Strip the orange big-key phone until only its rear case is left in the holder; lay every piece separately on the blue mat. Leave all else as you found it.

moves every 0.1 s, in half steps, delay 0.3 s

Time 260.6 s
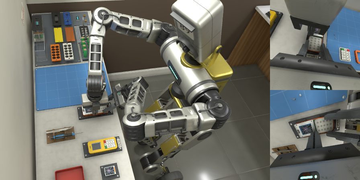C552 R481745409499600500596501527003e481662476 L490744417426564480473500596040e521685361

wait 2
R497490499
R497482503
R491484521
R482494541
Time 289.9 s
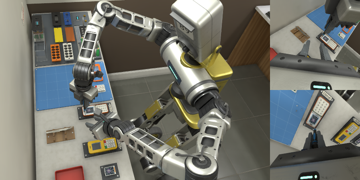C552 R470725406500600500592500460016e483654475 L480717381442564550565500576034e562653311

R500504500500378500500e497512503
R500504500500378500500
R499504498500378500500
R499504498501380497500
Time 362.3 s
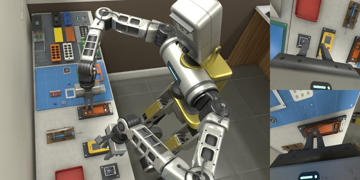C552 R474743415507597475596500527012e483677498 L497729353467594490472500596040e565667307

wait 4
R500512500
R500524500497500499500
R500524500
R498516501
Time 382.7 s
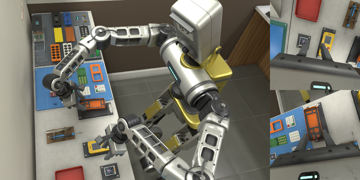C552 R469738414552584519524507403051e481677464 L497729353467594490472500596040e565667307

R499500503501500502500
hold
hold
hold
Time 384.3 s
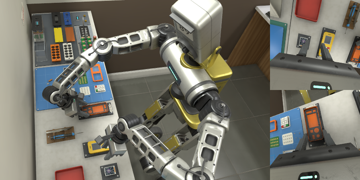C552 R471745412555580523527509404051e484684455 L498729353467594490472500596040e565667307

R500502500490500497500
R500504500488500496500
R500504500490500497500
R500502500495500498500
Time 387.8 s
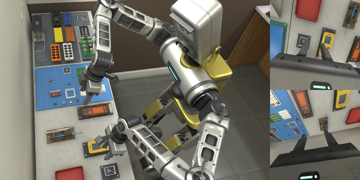C552 R470705402467594491527500404060e485648479 L497729353467594490472500596040e565667307

done
